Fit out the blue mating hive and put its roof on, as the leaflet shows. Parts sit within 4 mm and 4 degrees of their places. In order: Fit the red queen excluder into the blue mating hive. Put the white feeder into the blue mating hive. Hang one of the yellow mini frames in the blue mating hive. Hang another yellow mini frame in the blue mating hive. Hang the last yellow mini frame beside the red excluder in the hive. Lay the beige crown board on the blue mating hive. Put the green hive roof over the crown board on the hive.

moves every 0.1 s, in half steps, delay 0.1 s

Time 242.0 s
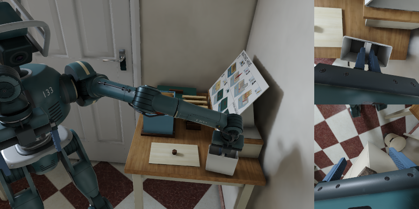C533 R421609346500600500575500566110e357568310 L567669412509594533596501473010e491601407

L500408500500500500497
L500396500
L498392501e492446514
L488396512500498500500e486438511
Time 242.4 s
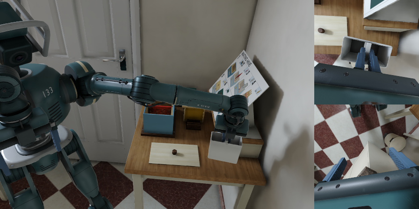C533 R420609346500600500575500566110e357568310 L568649412509594533596501472010e489591408

L474402527
L455434546500496500500
L439464561500494500500
L430484570502494499500
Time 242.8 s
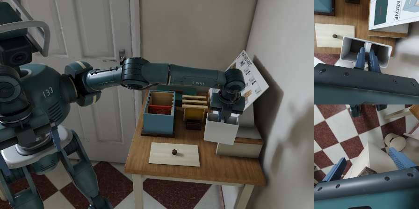C533 R420609346500600500575500566110e357568310 L560631420508594533597500475010e483576407

L425494576502494499500e440442485
L421500578e446448496
L421500578501496502500e451456500
L422500580501494502500e458460504
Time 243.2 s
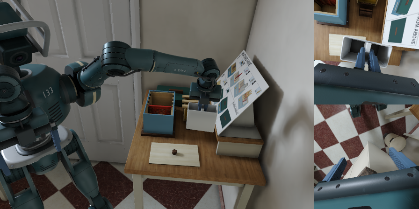C533 R420609346500600500575500566110e357569310 L543630437508594534598500478010e469563404

L424500579501492502500e463462508
L424500579500494500500e465466512
L421500578500494500500e465466516
L421498578501494502500e470468520
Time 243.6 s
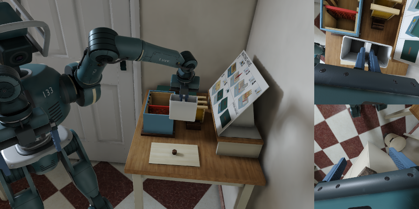C533 R420609346500600500575500566110e357568310 L526630455506594534599500483010e460554405

L423498577501494502500e474470523
L426502578501494502500e479472527
L426506575500494500500e483474529
L443514556500494500500e494482525
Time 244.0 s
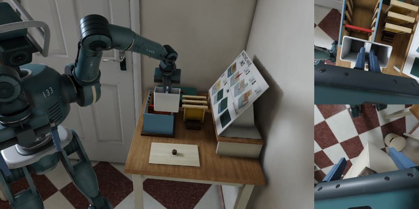C533 R420609346500600500575500566110e357569310 L509630472504594534599500488010e454547411

L468520531
L488516514
hold
hold
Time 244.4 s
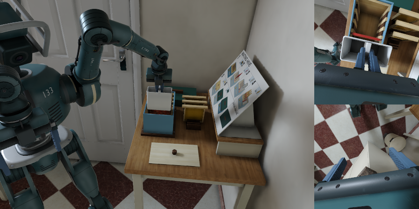C533 R421609346500600500575500566110e357568310 L503633479504594534599500489010e454545415

L502512499
L502528499
L500538500
L499542498
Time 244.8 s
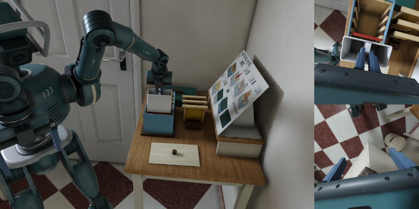C533 R420609346500600500575500566110e357568310 L503636479504594534599500489010e456545415

L499554498
L500566500
L500574500
L499574498
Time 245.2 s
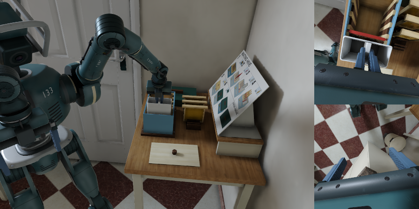C533 R420609346500600500575500566110e357568310 L503651479504594534599500490010e463548418

L499570498
L500560500
L500540500
L500520500
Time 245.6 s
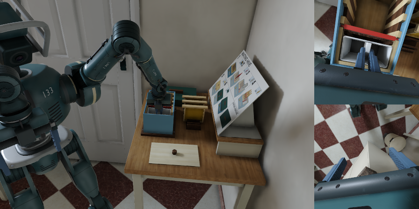C533 R421609347500600500575500566110e357568310 L503666479503594534599500490010e474553423

L499508498
hold
L500500500
hold
L500502500500500500513
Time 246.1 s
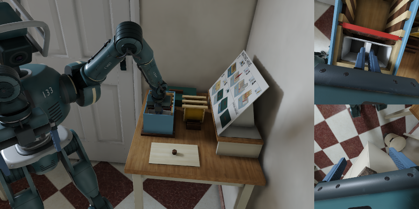C533 R420609346500600500575500566110e357568310 L503667479504594534599500489010e476555424

hold
hold
hold
L500496500
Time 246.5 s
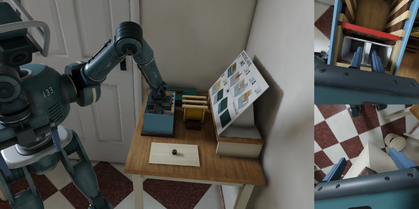C533 R420609346500600500575500566110e357568310 L503667479504594535599500490023e477555424

L500484500
L500468500500498500500e476484491
L510448508499492498500
L523436519496482498511
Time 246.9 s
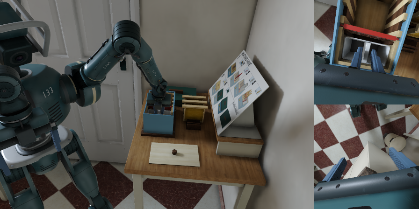C533 R420609346500600500575500566110e357569310 L503664479503594534600500490023e474553423

L543454537492464495500
L563480553490446492500
L570496561488436491500
L572500561487434489500e567544553
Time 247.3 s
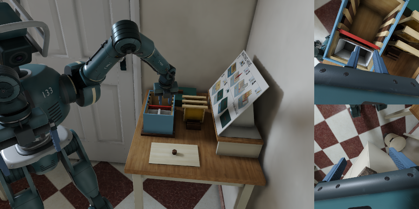C533 R420609346500600500575500566110e357569310 L512654486499595530599496517034e476555424

L571502560488436488500e561546561
L571502560489438490500e556550564
L573502559489438490500e550552570
L573500559488436488500
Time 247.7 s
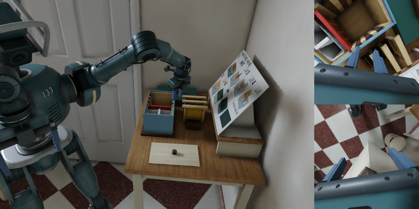C533 R420609346500600500575500566110e357569310 L528654500494598518578493562034e491566437

L573500559488436488500
L576504559488436488500
L574512556488438488500
L566520551489444490500
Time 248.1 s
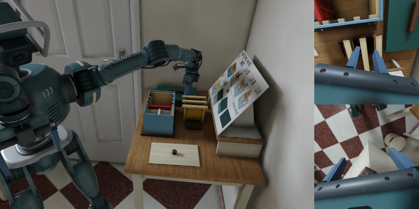C533 R420609346500600500575500566110e357569310 L544654513495600507538496592034e499579456

L544526534493466492500
L521526515497486495500
L510514501
L504504500
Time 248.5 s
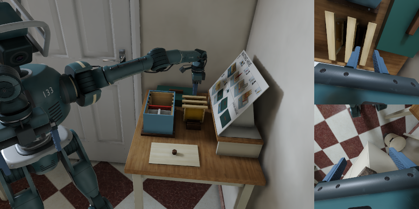C533 R420609347500600500575500566110e357569310 L554659520499600500511500599034e500591471

hold
hold
L500508500
L501518502
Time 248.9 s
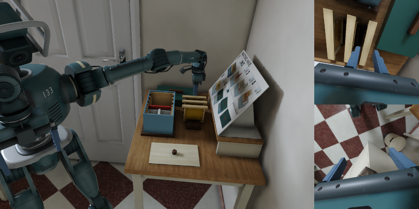C533 R420609346500600500575500566110e357568310 L554660520500600500511500599034e500591471

L501528502502500499500
L500532500
L500528500
L500522500
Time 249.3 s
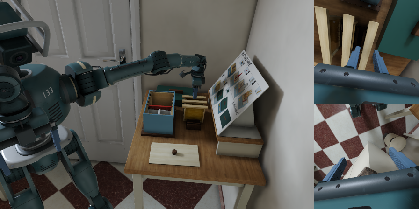C533 R420609346500600500575500566110e357568310 L554666521500600501511499599034e501594471

hold
L500504500
hold
L500500500500500500467
hold
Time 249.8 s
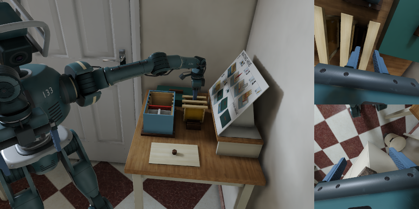C533 R420609346500600500575500566110e357568310 L555669521500600501511499599034e501595471

hold
hold
hold
hold
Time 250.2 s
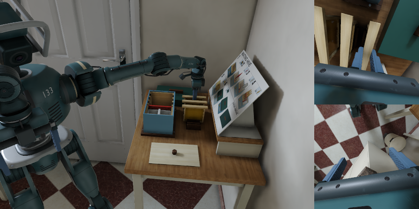C533 R420609346500600500575500566110e357568310 L554669520500600501511499599019e501595471

L500492500
L500480500
L500460500
L500436500
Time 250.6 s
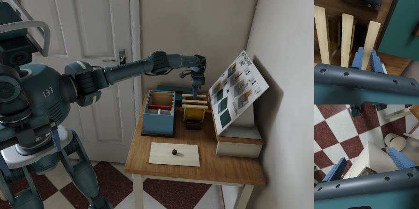C533 R420609346500600500575500566110e357568310 L555665521500600501511499599019e501594471

L500416500e492460502
L500404500e489458505
L496402500e486458504
L487404498
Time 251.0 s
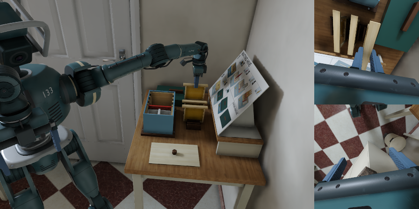C533 R420609346500600500575500566110e357568310 L554646521500600501511499599019e499586471

L467418496
L436442495
L413470492
L402488489
